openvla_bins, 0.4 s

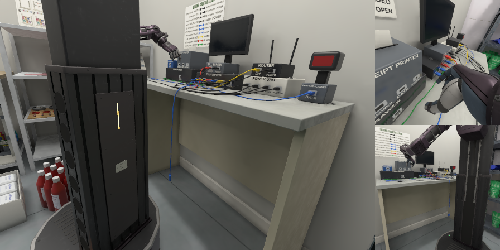R -71 -417 1091, 29 71 64, 75 25 -61, 33, tips 13 8 104, 13 70 106, 5 36 62, -8 34 56, -18 33 50. Base. Camera 939, 6 -95 -31

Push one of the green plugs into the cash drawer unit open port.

127 128 129 128 128 128 103 128 128 128 128 128 128 128 128 128 128 128 128 128 128 128 197 78 149
